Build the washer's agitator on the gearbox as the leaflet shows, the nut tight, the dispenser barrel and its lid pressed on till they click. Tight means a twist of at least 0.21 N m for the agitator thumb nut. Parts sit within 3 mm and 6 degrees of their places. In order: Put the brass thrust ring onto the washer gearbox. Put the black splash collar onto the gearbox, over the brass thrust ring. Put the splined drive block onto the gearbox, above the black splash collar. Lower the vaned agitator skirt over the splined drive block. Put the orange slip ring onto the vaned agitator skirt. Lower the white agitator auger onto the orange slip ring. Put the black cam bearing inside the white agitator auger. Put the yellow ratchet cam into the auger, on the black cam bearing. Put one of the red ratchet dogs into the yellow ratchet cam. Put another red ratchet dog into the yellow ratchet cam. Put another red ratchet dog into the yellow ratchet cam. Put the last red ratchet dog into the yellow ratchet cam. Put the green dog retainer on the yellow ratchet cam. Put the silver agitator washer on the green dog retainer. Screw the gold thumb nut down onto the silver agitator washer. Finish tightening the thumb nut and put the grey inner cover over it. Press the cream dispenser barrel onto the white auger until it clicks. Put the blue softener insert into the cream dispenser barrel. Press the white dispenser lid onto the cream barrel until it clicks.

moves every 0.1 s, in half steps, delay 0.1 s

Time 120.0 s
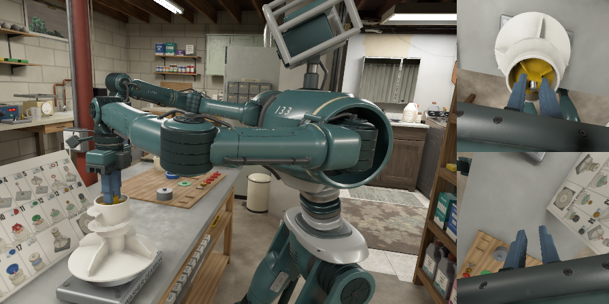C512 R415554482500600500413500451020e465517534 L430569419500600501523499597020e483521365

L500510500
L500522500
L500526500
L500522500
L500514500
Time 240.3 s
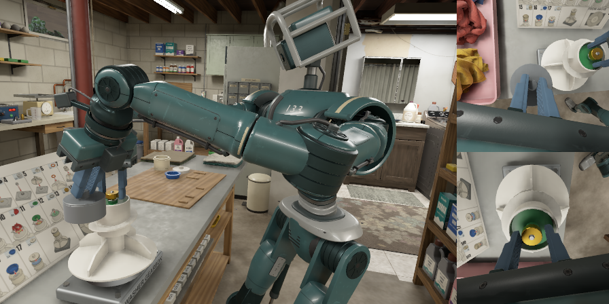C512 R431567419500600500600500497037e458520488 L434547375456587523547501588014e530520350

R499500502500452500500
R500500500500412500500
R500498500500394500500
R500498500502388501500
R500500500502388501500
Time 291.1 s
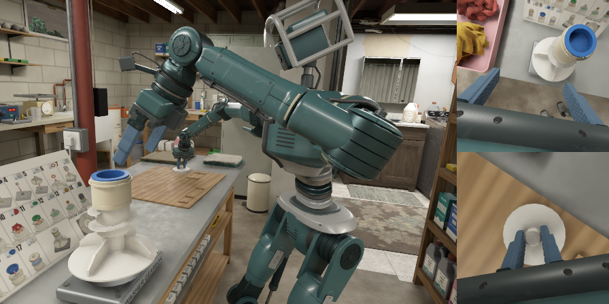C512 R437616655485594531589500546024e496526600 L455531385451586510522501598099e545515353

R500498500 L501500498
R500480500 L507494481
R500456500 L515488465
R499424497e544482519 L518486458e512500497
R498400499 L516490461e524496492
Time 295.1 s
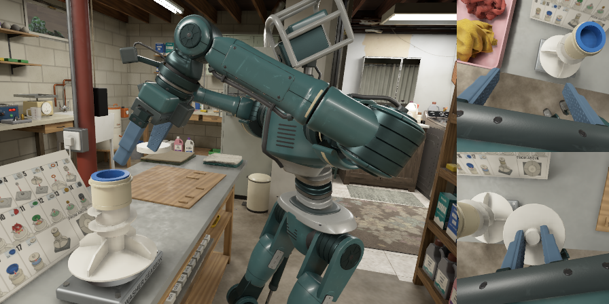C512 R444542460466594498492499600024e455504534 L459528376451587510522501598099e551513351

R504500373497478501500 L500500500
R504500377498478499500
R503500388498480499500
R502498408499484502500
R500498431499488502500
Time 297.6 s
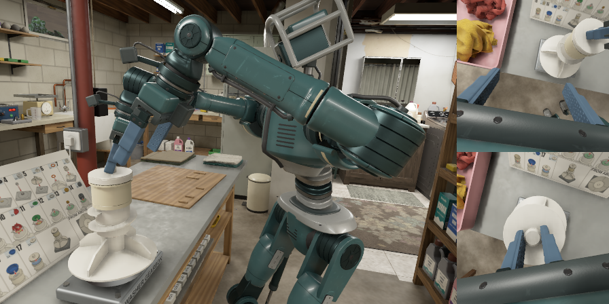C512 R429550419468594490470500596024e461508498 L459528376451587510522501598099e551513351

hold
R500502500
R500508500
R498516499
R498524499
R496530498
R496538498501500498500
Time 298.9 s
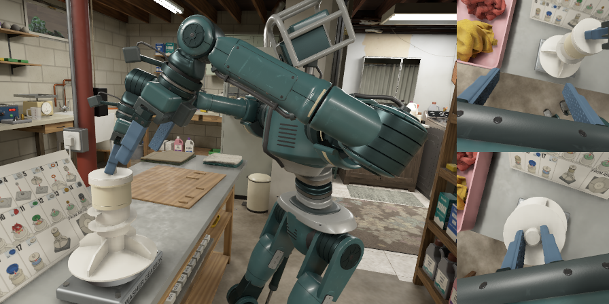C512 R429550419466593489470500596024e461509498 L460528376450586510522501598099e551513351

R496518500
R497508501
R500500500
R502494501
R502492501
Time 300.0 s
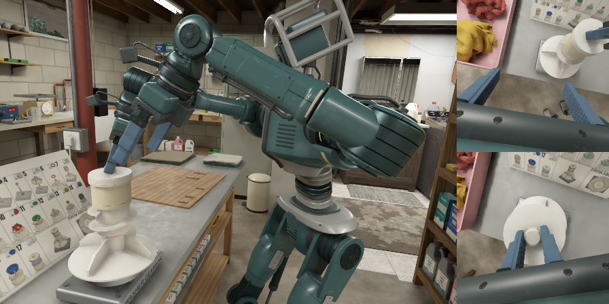C512 R429550419467594490470500596029e461508498 L459528376451586510522501598099e551513351

hold
hold
R502498501
R502480501
R499460506
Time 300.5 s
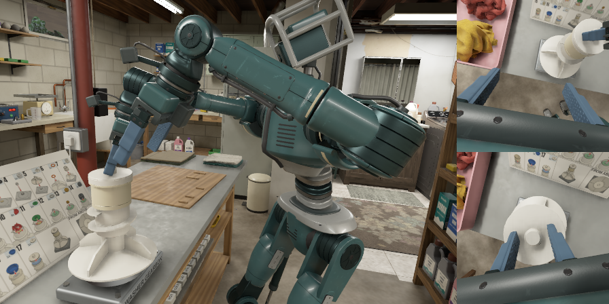C512 R429548419467594490470500596044e461508497 L459528376451586510522501598099e551513351

R500452533
R498458568
R497476598
R500492611501500498500
R501500594
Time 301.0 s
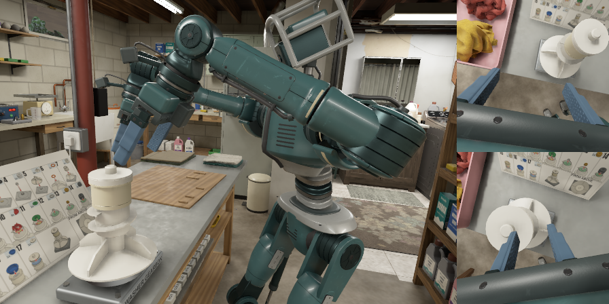C512 R429540439467594490470500595044e456504517 L459528376451586510522501598099e551513351

R500502569
R499502535
R499502511
hold
hold
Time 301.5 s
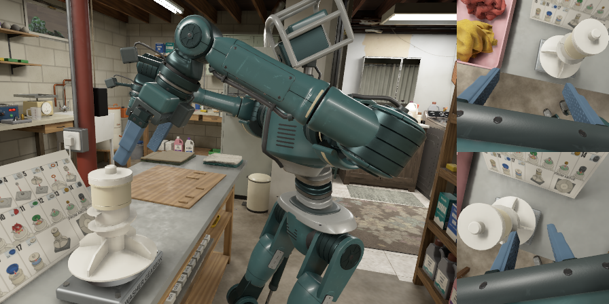C512 R429540448468594490470500595044e454505526 L459528376451586510522501598099e551513351

hold
hold
hold
hold
hold
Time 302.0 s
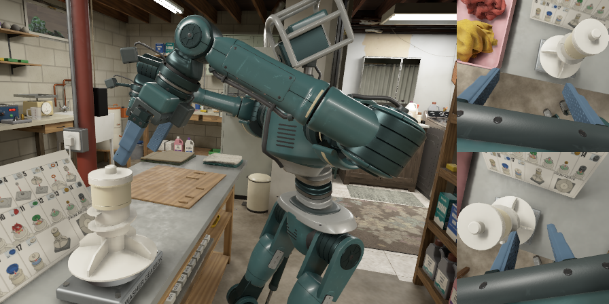C512 R429540448468594490470500596044e454505526 L459528376451586510522501598099e551513351

hold
hold
hold
hold
hold
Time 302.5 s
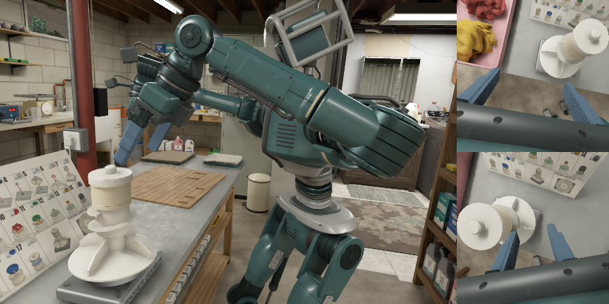C512 R429540448468594490470500596044e454505526 L459528376451586510522501598099e551513351

done
